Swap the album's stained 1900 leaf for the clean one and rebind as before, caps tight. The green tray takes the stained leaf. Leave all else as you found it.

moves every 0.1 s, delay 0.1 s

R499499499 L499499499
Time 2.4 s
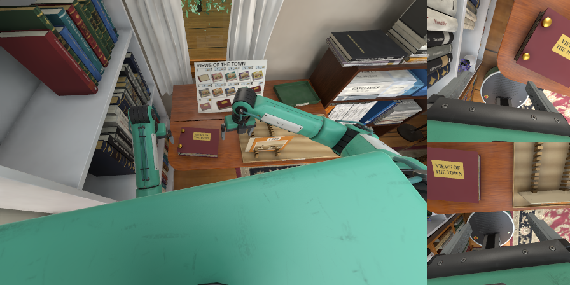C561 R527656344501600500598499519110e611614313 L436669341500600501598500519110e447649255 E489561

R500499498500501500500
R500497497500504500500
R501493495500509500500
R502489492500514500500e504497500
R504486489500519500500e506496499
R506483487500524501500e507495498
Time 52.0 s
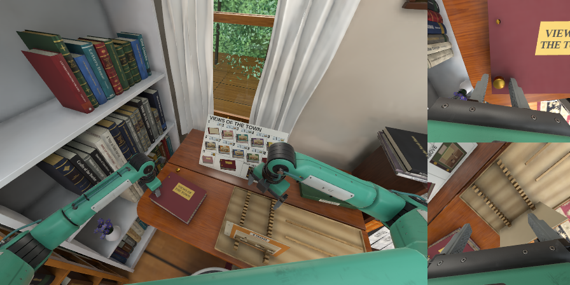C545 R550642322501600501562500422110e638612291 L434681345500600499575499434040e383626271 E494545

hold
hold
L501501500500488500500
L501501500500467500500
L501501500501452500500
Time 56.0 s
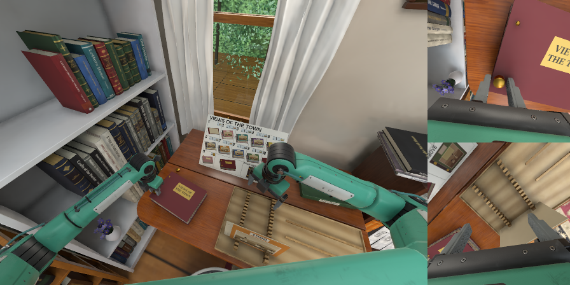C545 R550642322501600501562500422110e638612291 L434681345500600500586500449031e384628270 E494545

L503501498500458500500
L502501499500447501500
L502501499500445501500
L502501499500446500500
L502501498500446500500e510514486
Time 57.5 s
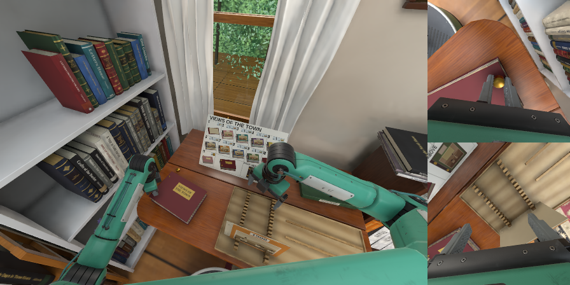C545 R550642322501600501562500422110e638612291 L434681346500600500453500588021e417651258 E494545

L503501498500445500500
L503501498500457500500
L503502498500479500500
hold
hold
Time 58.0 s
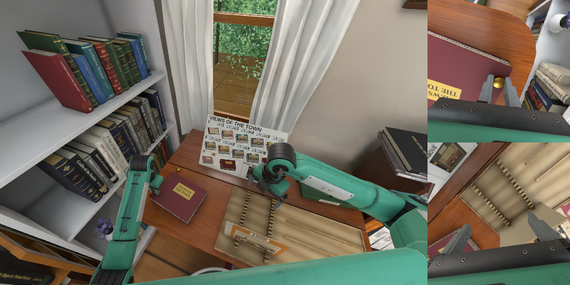C545 R549642322501600501562500422110e638612291 L433681346500600500405500532021e434655257 E494545

L501500499
hold
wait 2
L502501499500521500510
L503501499500543500500
L501501499500553500500e452491501
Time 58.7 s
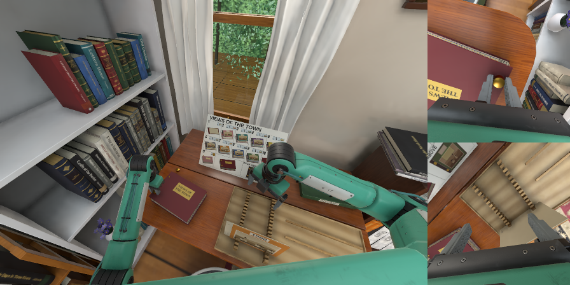C545 R549642322501600501562500422110e638612291 L434681346500600500409500540030e433655257 E494545

L501501499500554499500
L500501499499554499500
L501500500500554499500
L501500499500553499500e457482503
L501500499500554499500
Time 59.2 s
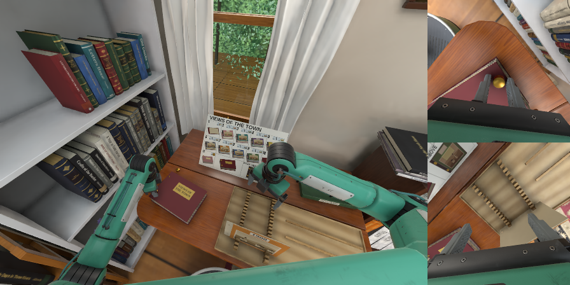C545 R549642322501600501562500422110e638612291 L434681345500600500483500599031e413649259 E494545

L500500499500553500500
L501500500500553500500
L502500500500554499500
L501500499499553499500
L501500499499553500500
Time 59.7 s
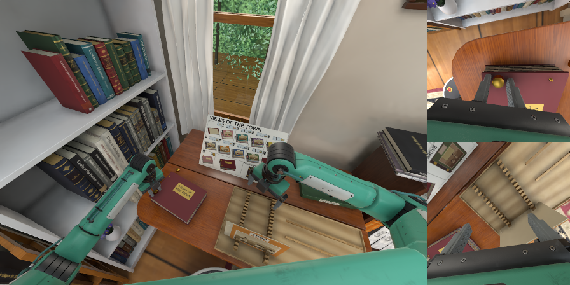C545 R549642322501600501562500422110e638612291 L434681345500600500574500568031e397640263 E494545

L501500499500554500500
L501500500500554499500
L501500500500553499500
L501501499499553500500
L501501499499546500469
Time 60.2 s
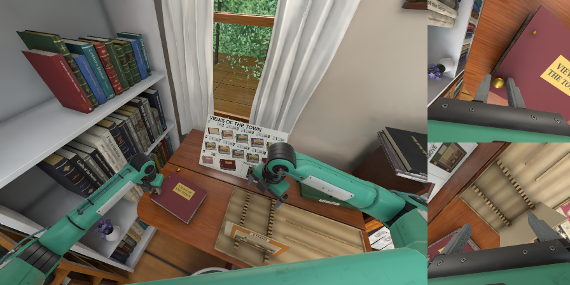C545 R549642322501600501562500422110e638612291 L434681346500600500597500476031e387631268 E494545

L501500500500510500500
L502500499500471500500
L502500498500450500500
L502500498500446500500e506513486
L503500498500446500500
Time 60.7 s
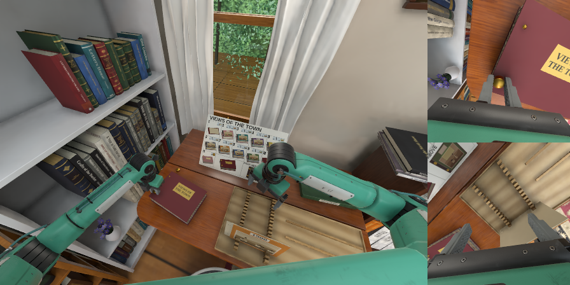C545 R550642322501600500562500422110e638612291 L434681345500600500598500478021e387631268 E494545

L503500498500445501500
L503500498500445501500
L503501499500445501500
L503501499500446500500
L503501499500445500500
